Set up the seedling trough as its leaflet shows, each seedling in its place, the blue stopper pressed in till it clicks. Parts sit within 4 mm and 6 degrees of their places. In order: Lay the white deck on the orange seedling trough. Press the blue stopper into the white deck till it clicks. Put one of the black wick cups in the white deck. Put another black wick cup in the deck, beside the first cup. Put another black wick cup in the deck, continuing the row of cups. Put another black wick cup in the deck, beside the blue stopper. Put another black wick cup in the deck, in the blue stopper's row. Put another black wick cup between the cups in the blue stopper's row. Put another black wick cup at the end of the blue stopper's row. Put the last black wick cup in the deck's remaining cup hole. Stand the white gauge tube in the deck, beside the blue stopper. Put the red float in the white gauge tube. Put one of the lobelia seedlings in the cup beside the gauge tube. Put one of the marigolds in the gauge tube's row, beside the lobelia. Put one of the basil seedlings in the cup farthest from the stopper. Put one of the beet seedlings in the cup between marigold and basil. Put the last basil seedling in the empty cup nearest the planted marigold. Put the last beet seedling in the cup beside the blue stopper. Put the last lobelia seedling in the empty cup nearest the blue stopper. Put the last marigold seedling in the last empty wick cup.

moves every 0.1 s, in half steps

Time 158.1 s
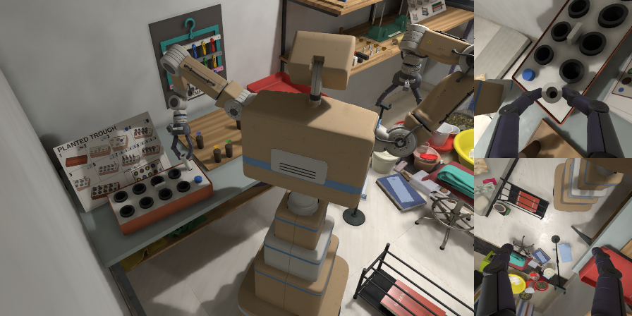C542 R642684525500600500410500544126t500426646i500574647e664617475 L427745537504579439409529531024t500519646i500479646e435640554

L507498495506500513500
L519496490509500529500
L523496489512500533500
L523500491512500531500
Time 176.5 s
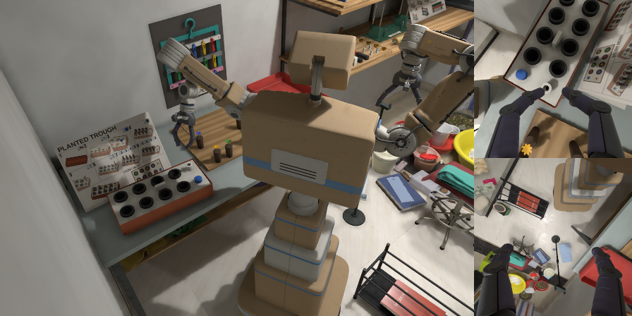C542 R642684525500600500410500544126t500426646i500574647e664617475 L428731540478589461414501551028t500523646i500478647e438626534

L484504518500540500500
L486504518500538502500t500499500i500501500
L486504518500538502500
L484504518500538502500
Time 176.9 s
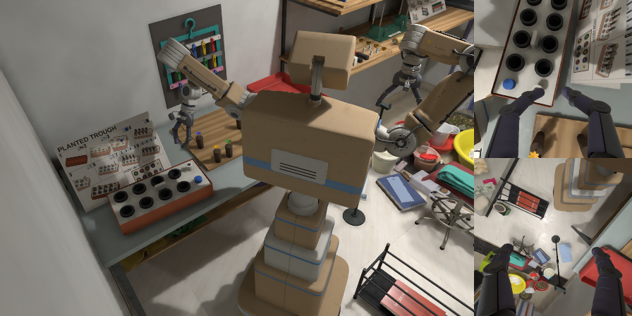C542 R642684525500600500410500544126t500426646i500574647e664617475 L424732545467589468432501573027t500522646i500479646e437627536

L484504520500538500500
L484504520500540500500
L484504520500538502500
L482504520500538502500
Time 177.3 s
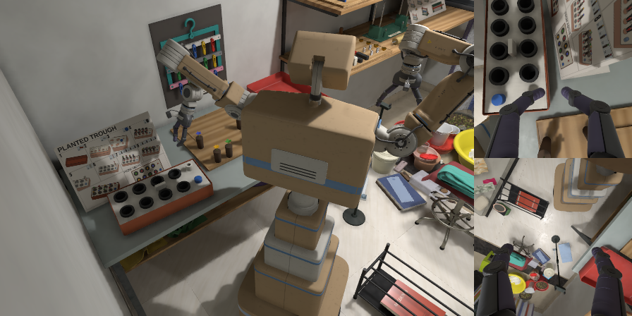C542 R642684525500600500410500544126t500426646i500574647e664617475 L420734550459589479456501590026t500522646i500479646e436628536

L482502522500538502500
L483502524502538502500
L485504524502538502500
L483504526500538502500
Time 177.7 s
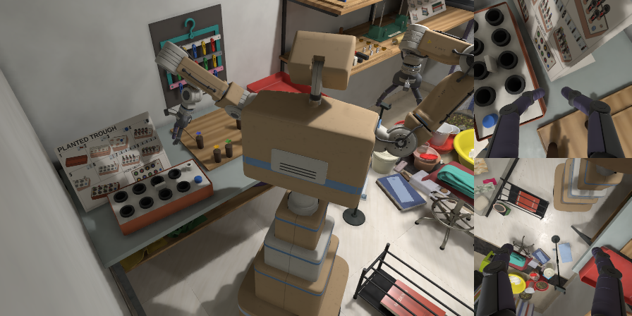C542 R642684525500600500410500544126t500426646i500574647e664617475 L416735555455589489478501598026t500522646i500479646e435629534

L483506530500540502500
L484506532500538504500
L482506538502538504500
L483506542502538504500
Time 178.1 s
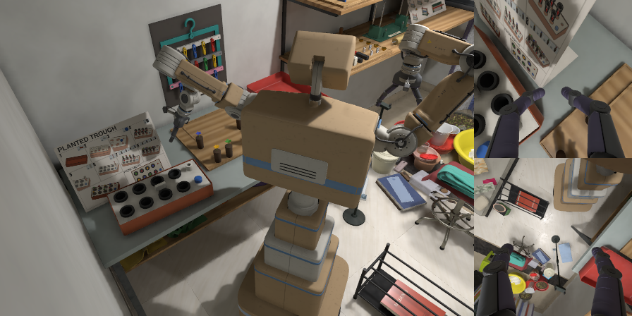C542 R642684525500600500410500544126t500426646i500574647e664617475 L412737564452588504511501599026t500522646i500479646e433632531

L486508550502538504500
L487510560503538506500
L491510565503538510500
L496512569505538511500
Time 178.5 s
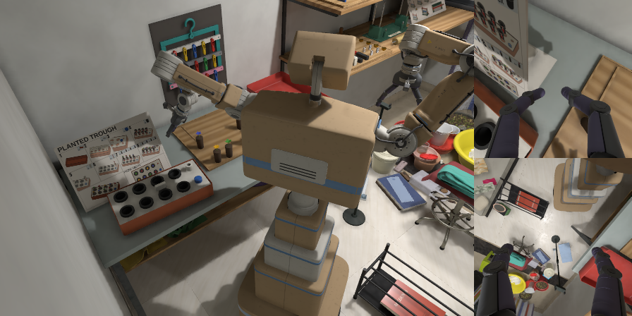C542 R642684525500600500410500544126t500426646i500574647e664617475 L409740577451585518537501593026t500522646i500479646e430637532

L502512574507536511500
L507512580509534511500
L514514585512536513500
L520514590512536515500
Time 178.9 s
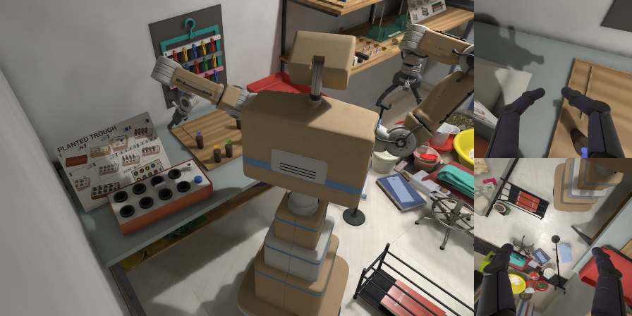C542 R642684525500600500410500544126t500426646i500574647e664617475 L409742592451581533557501582026t500522646i500479646e427644538

L531512593514532513500
L539510596513530511500e492552537
L547506595511528509500e494556539
L553504595509524505500
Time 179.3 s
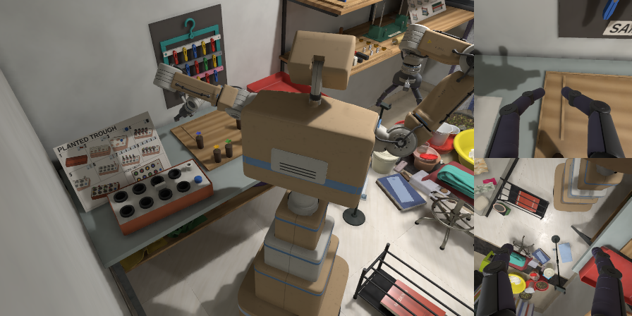C542 R642684525500600500410500544126t500426646i500574647e664617475 L417746616455572552576501565026t500522646i500479646e426654546

L560500590504522502500
L568498587502522500500
L573496578502520500500
L577494574500518498500
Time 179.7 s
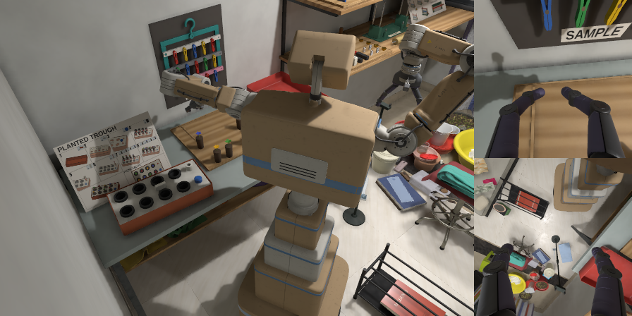C542 R642684525500600500410500544126t500426646i500574647e664617475 L429746633462571559585501553026t500522646i500479646e427666555

L582494569498518498500
L588494565498518498500
L591492558498516498500
L595492554496516496500
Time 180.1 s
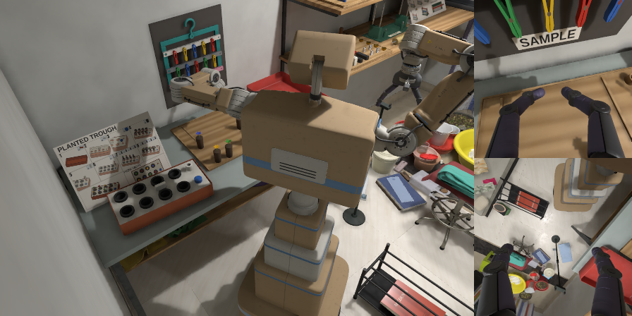C542 R642684525500600500410500544126t500426646i500574647e664617475 L449746650472573562591500541026t500522646i500479646e434679566

L596490549494514497500
L600490547492512497500
L600488545490512497500
L599486541488510497500
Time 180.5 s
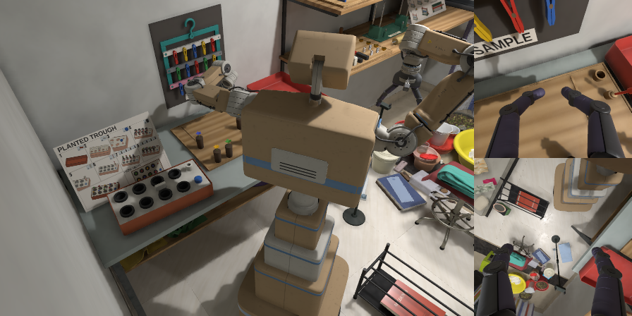C542 R642684525500600500410500544126t500426646i500574647e664617475 L470745661480578559595500532026t500522646i500479646e448689579

L603484539487508495500
L603484537485506496500
L603482535483506496500
L600480531483504496500
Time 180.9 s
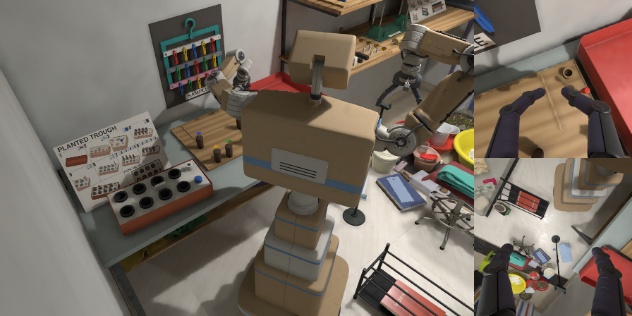C542 R642684525500600500410500544126t500426646i500574647e664616475 L492742670486585550597500526026t500522646i500479646e471687592

L583482525485502496500
L563486519488500497500
L533500508494500499500
L510512499
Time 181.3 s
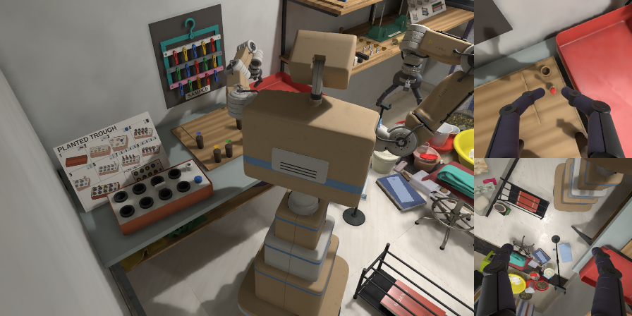C542 R642684525500600500410500544126t500426646i500574647e664616475 L506740674489590542597500525026t500522646i500479646e490679596

L498512496
L496506496
hold
hold
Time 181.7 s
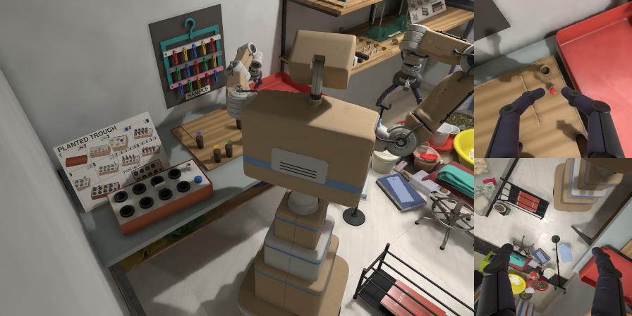C542 R642684525500600500410500544126t500426646i500574647e664616475 L506743675489590542597500525026t500522646i500479646e490680596

hold
hold
hold
hold
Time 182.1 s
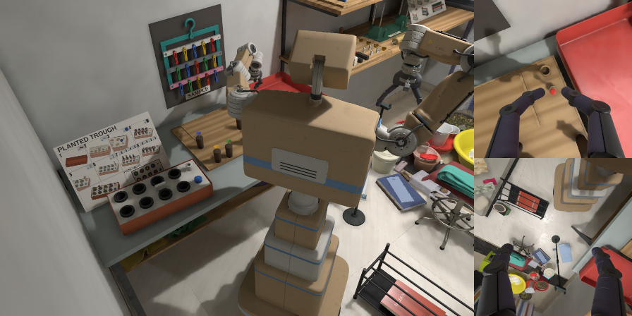C542 R642684525500600500410500544126t500426646i500574647e664616475 L506743675489590542597500525026t500522646i500479646e490680596

L499496492
hold
hold
hold
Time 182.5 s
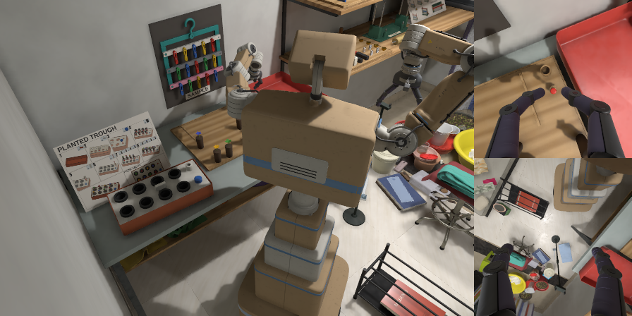C542 R642684525500600500410500544126t500426646i500574647e664616475 L506743674489590542597500525026t500522646i500479646e489680596

L500512496
L500528496
L500536496
L502536496t500495500i500505500
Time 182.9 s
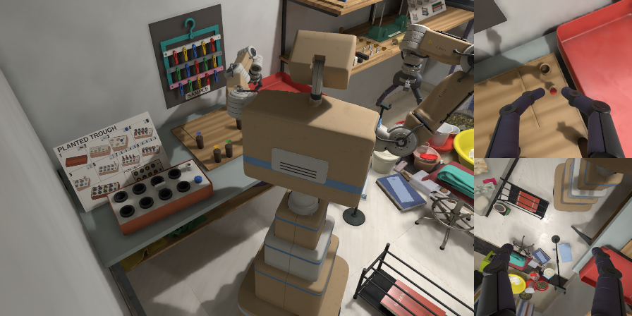C542 R642684525500600500410500544126t500426646i500574647e664616475 L506748674489590542597500525026t500522646i500479646e489683596

L501526494
L499516494t500495500
L500506496t500495500i500505500
Lt500495500i500505500
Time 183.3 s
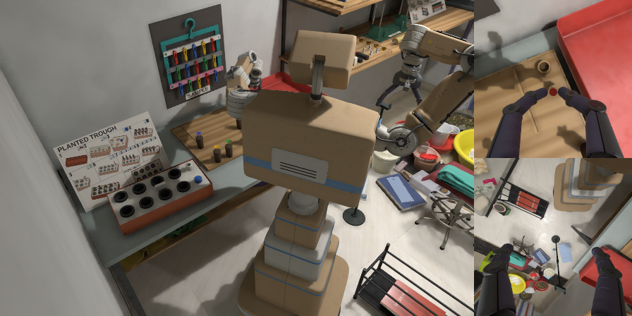C542 R642684525500600500410500544126t500426646i500574647e664616475 L506753674489590542597500525015t500516646i500484646e489685595

Lt500495500i500505500
Lt500495500i500505500
Lt500496498i500507497
Lt500492496i500514494
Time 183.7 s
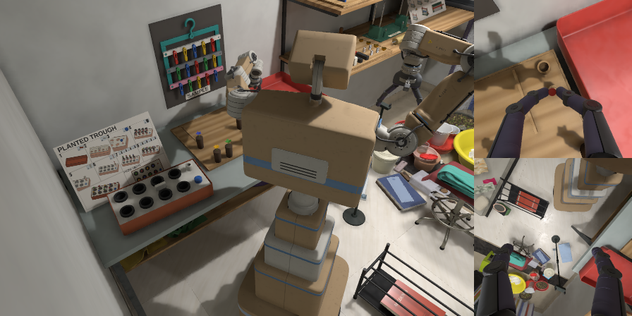C542 R642684525500600500410500544126t500426646i500574647e664616475 L506753674489590542597500525009t500512647i500486647e489685595

Lt500488494i500520490
Li500518491
Lt500487494i500519491
L499490494
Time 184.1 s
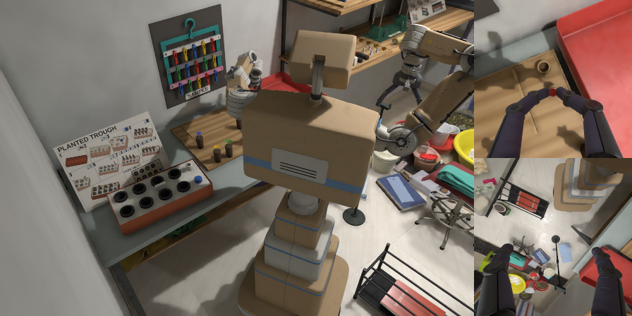C542 R642684525500600500410500544126t500426646i500574647e664616475 L506753674489590542597500525007t500512646i500488646e489685595

L499484494
L500474496
L500466496
L500460496
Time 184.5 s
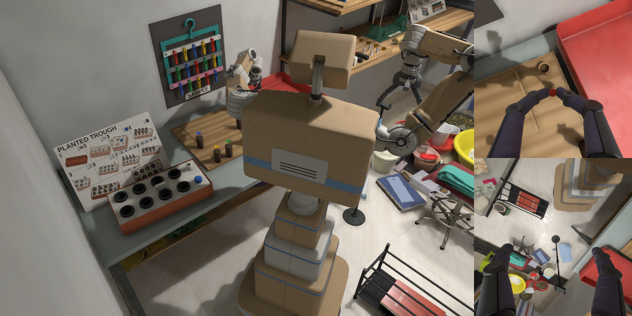C542 R642684525500600500410500544126t500426646i500574647e664616475 L506749674489590542597500525007t500512646i500488646e489683596

L500458496
L499464494
L499474494
L500484496
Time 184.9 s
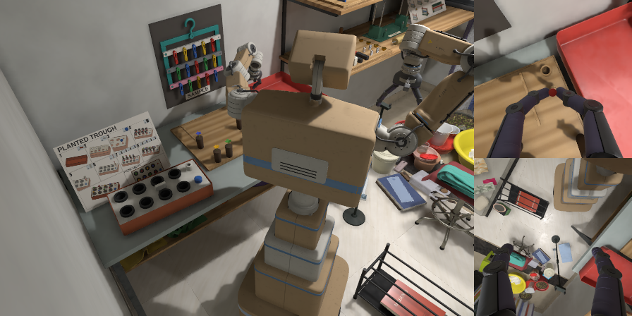C542 R642684525500600500410500544126t500426646i500574647e664616475 L506743674489590543597500525007t500512646i500488646e489680596

L502492496
hold
hold
L491494493
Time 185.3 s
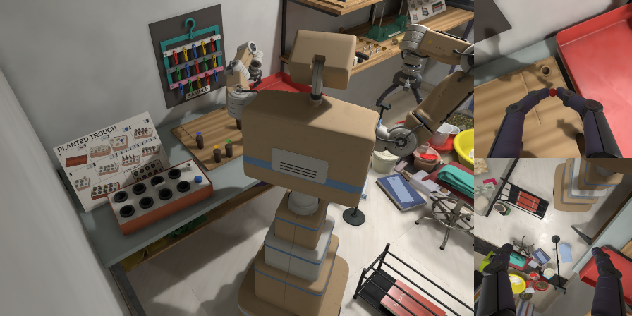C542 R642684525500600500410500544126t500426646i500574647e664616475 L506742674489590542597500525007t500512646i500488646e489679596

L481492490
L454494485500498498500
L429498480
L405498475500496500500
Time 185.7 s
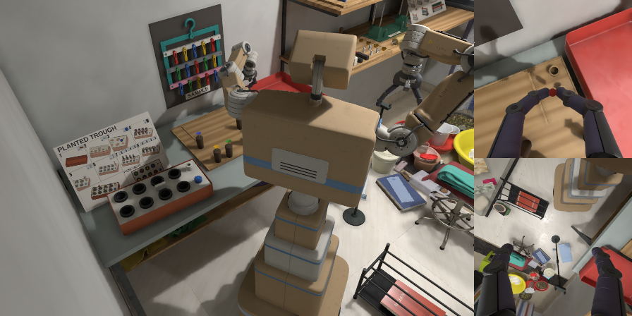C542 R642684525500600500410500544126t500426646i500574647e664616475 L500741673489590542597500526007t500512646i500488646e480681595

L392496470500494500500
L388496468500492500500
L389498466500492500500e420488471
L393498466500490500500e428476470
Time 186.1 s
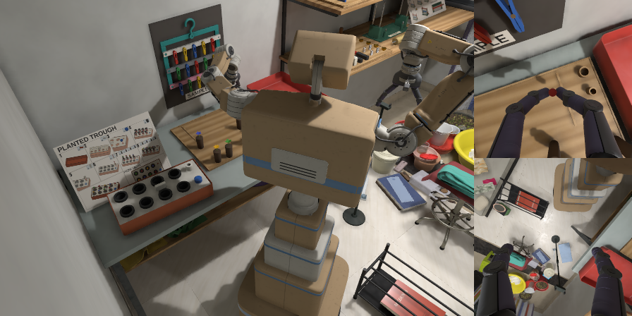C542 R641684525500600500410500544126t500426646i500574647e664617475 L477741667487590542595500530007t500512646i500488646e462682589

L389498464498486500500
L393496462498484500500
L395498460500482500500
L397496457500480500500
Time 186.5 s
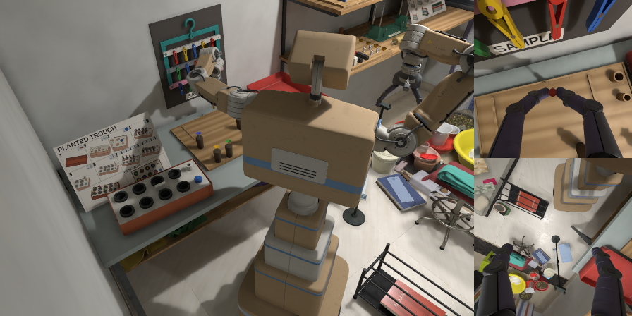C542 R642684525500600500410500544126t500426646i500574647e664617475 L451742659482590540591500542007t500512646i500488646e448679581

L398496453500478500500
L403496447500474500500
L402496439500470500500
L412496432500468500500
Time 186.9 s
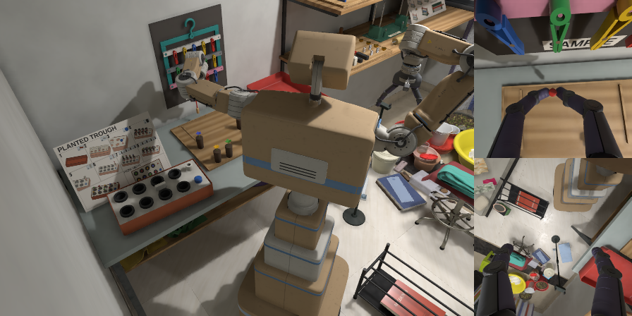C542 R642684525500600500410500544126t500426646i500574647e664617475 L429742648475590536582500558007t500512646i500488646e437677571

L419496421500466500500
L434496411500464500500
L451496403498462500500
L473494400498460500500
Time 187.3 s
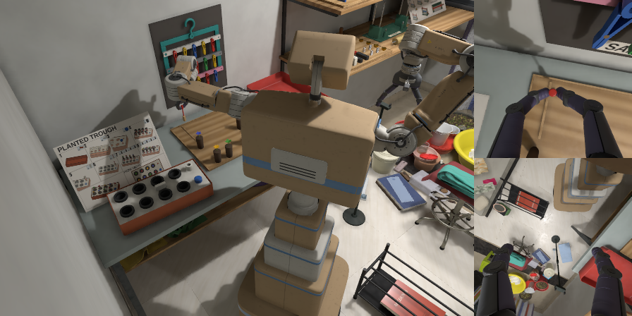C542 R642684525500600500410500544126t500426646i500574647e664617475 L414741630466590528564500577007t500512646i500488646e429671559

L488492397500460500500
L503490401500460500500e486466461
L514488408498460500500e493460473
L521486415498460500500e503452488
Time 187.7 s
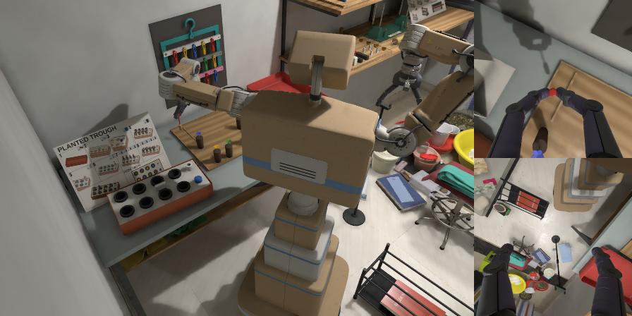C542 R642684525500600500410500544126t500426646i500574647e664617475 L413740609459590518539499592007t500512646i500488646e425663550

L525484417498460498500e509446495
L525484423498460498500e512448497
L525482423498460498500e514450498
L526484427498460498500e514456498
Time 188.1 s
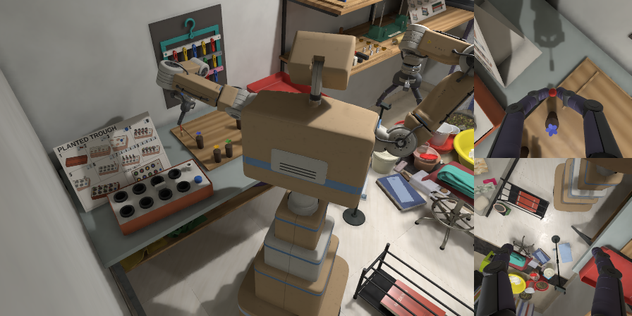C542 R642684525500600500410500544126t500426646i500574647e664617475 L418737592456590505510499599007t500512646i500488646e428651548

L526484429500460500500e516456500
L524486431500460500500e520454500
L524484431498460498500e524450499
L523486433498458498500e526448499
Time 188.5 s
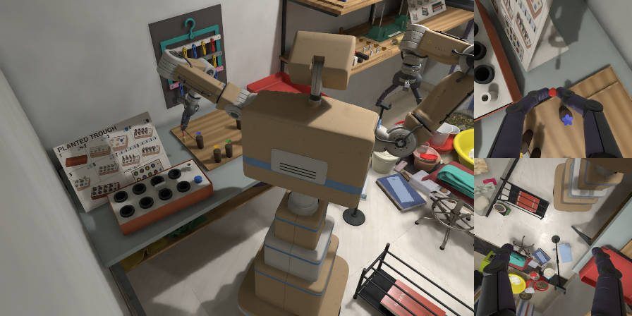C542 R642684525500600500410500544126t500426646i500574647e664617475 L423734577456590492481499598007t500512646i500488646e432640547

L521486435500458498500e530448497
L517488440500460498500e530452495
L516488442500462498500e523462491
L514486444500460498500
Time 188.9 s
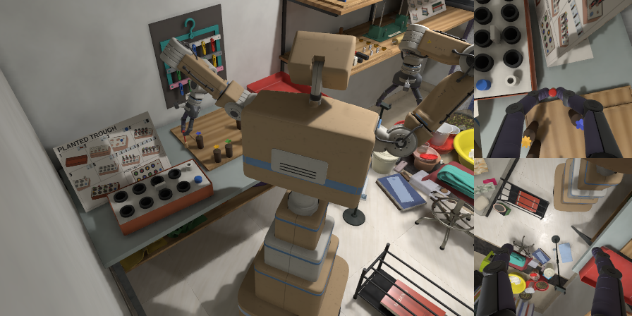C542 R642684525500600500410500544126t500426646i500574647e664617475 L427732564460590480453499588007t500512646i500488646e438630546

L512486446500460498500
L508488449498460498500
L508488449498460498500
L507488453500460500500
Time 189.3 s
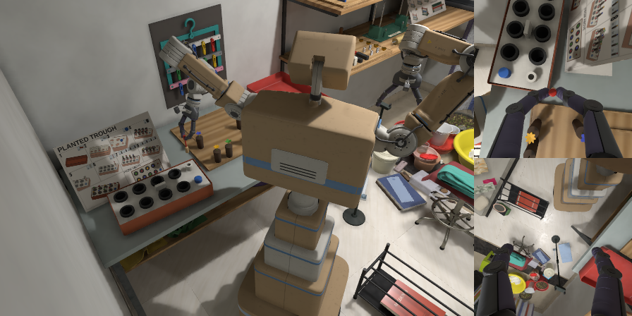C542 R642684525500600500410500544126t500426646i500574647e664617475 L429730554467590470432500574007t500512646i500488646e438627540

L507488453500460500500
L507486451500460500500
L507486453500460500500
L505488455498460500500e492500465
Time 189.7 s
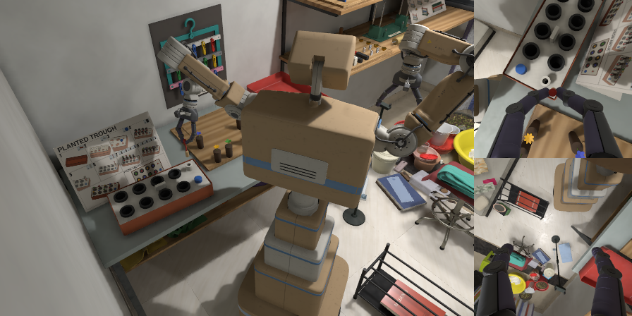C542 R642684525500600500410500544126t500426646i500574647e664617475 L431728543479590462412499547007t500512646i500488646e438625533

L505490457498462500500
L504492463500468500500
L503496473500476500500
L502506484500486500500
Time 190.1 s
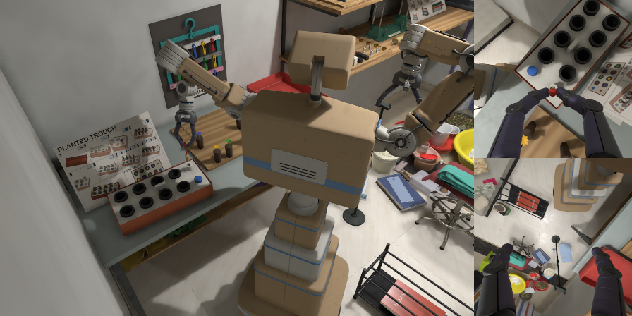C542 R642684525500600500410500544126t500426646i500574647e664617475 L432727536488590458403499525007t500512646i500488646e437625527

L501514494
L502512498
L500506498
hold
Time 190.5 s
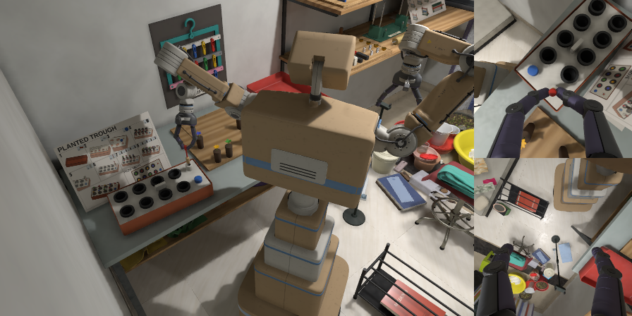C542 R642684525500600500410500544126t500426646i500574647e664617475 L432730535489590457403499523007t500512646i500488646e436627528

hold
hold
hold
hold
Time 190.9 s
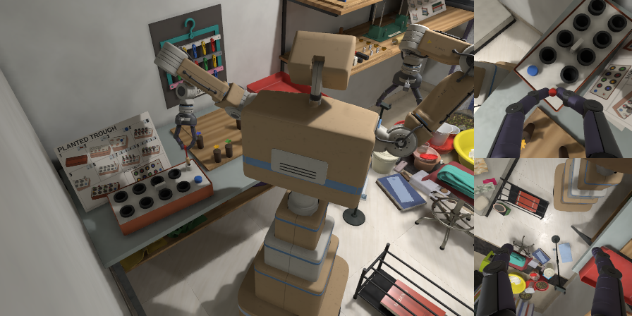C542 R642684525500600500410500544126t500426646i500574647e664617475 L432730535489590457403499523007t500512646i500488646e436627528

L502498500
hold
hold
hold
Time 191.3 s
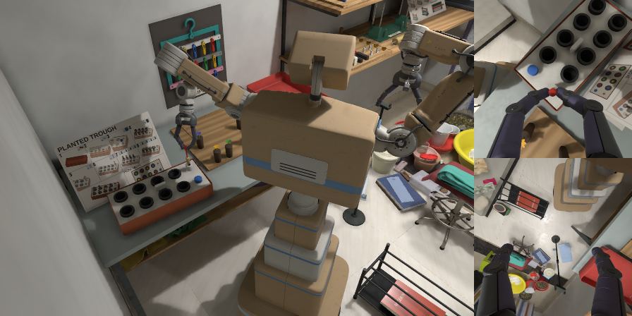C542 R642684525500600500410500544126t500426646i500574647e664617475 L432730535489590457403499523007t500512646i500488646e436627528

L500504498
L500510500
L502512500
L502510498
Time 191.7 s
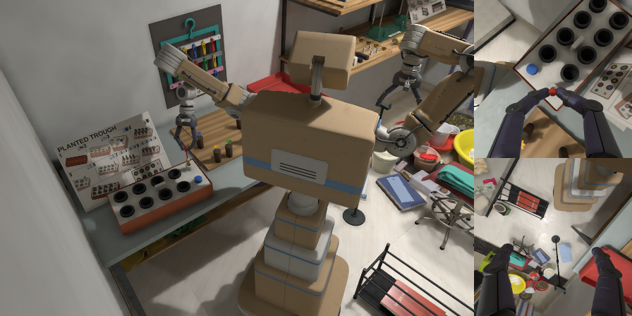C542 R642684525500600500410500544126t500426646i500574647e664617475 L432731536489590457403499523007t500512646i500488646e435629529

L502510496
L502510496
hold
L500500498
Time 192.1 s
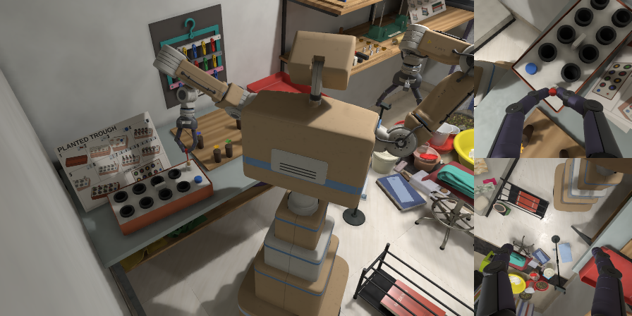C542 R642684525500600500410500544126t500426646i500574647e664617475 L432734536489590457403499523007t500512646i500488646e434630530

hold
hold
L502510496
L502526498
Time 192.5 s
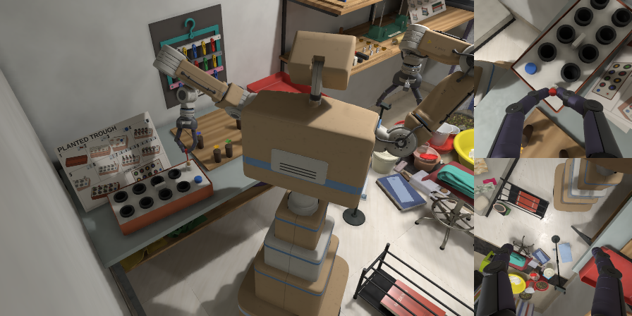C542 R642684525500600500410500544126t500426646i500574647e664617475 L432735535489590457403499523007t500512646i500488646e433631531

L500542498
L500550498
L502548498
L502538498
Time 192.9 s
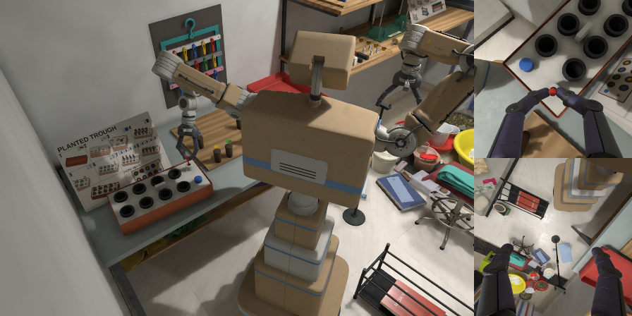C542 R641684525500600500410500544126t500426646i500574647e664617475 L432745536489590457403500523007t500512646i500488646e430638536

L502526498
L502514498t500490496i500514495
L502506498t500497499i500505499
Lt500501500i500499500
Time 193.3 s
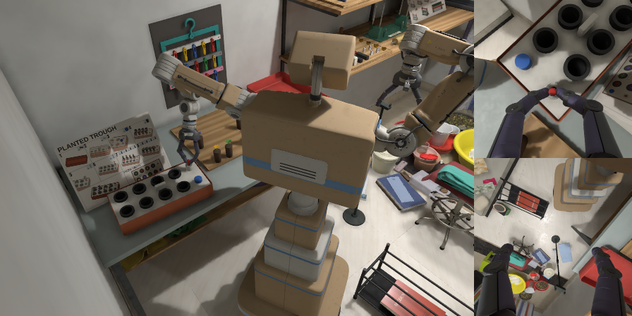C542 R642684525500600500410500544126t500426646i500574647e664617475 L432750536489590457403500523008t500512646i500488646e429641539

Lt500503500i500497500
Lt500505500i500495500
Lt500506500i500494500
Li500496500
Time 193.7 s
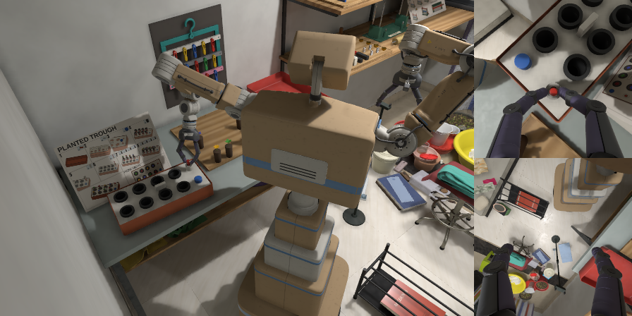C542 R642684525500600500410500544126t500426646i500574647e664617475 L432750536489590457403499523018t500517646i500483647e429641539

hold
L500488496
L500478496
L502466498
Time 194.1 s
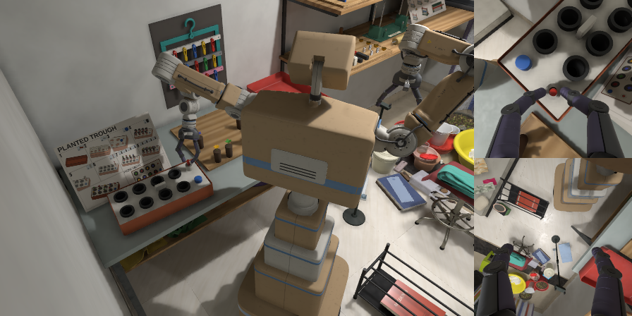C542 R642684525500600500410500544126t500426646i500574647e664617475 L432748535489590457403499523022t500520646i500481647e429640537

L502460498500502498500
L500462498
L500472498
L502482498
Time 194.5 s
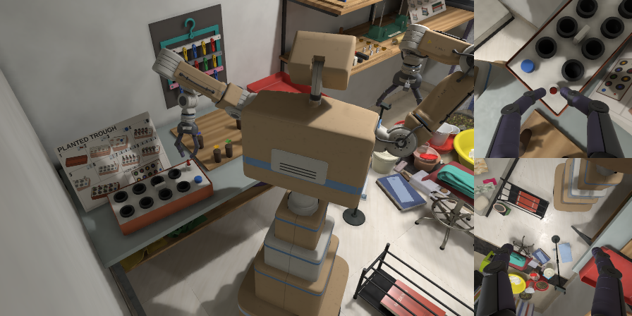C542 R642684525500600500410500544126t500426646i500574647e664617475 L432741536489590458403500524022t500520646i500481647e431635534

hold
hold
hold
hold
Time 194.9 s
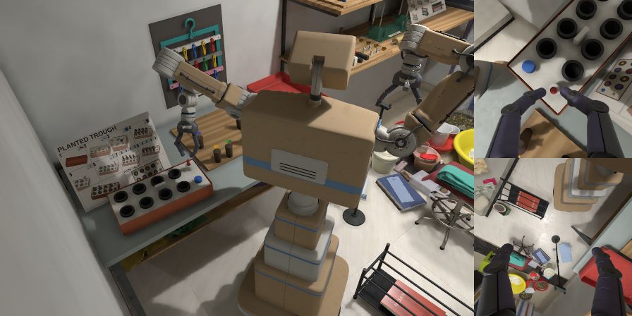C542 R642684525500600500410500544126t500426646i500574647e664617475 L432740536489590457403500524022t500520646i500481647e432634534

R502494496
R502488496e500490500 L500500498e492502503
R502482498e500482502 Le491500507
R500478498e500476502 Le489496511
